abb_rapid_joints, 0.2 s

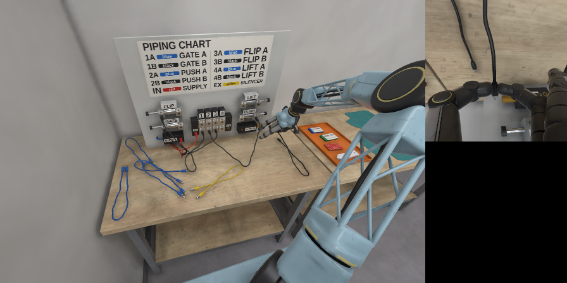R joints 67 42 44 93 -20 39 -106, 731 -415 116, 37 5 -93, 7 99 8, 6, tips 0 -18 158, 30 106 171, 0 11 161, -30 91 178. Torso joints 467. Base. Head -16 40. Camera 22 179 749, 74 -21 -64, -28 -96 0
MoveAbsJ [66.6,41.8,43.8,92.7,-20.2,38.7,-106.4], vmax, fine, tool0;
g_MoveTo 6.3;
Set_thumb [0.0,-18.1,157.6];
Set_index [30.3,106.0,171.5];
Set_middle [0.0,11.4,160.6];
Set_ring [-30.3,91.3,177.6];
Set_torso [467.5];
Set_base [0.0,0.0,0.0];
Set_head [-16.1,40.0];

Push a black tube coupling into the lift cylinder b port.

MoveAbsJ [68.6,40.5,47.2,89.7,-16.8,45.1,-108.2], vmax, fine, tool0;
g_MoveTo 0.0;
Set_thumb [0.0,-3.1,149.6];
Set_index [30.3,104.0,172.5];
Set_middle [0.0,-11.6,145.6];
Set_ring [-30.3,94.3,176.6];
Set_base [0.1,0.0,0.0];
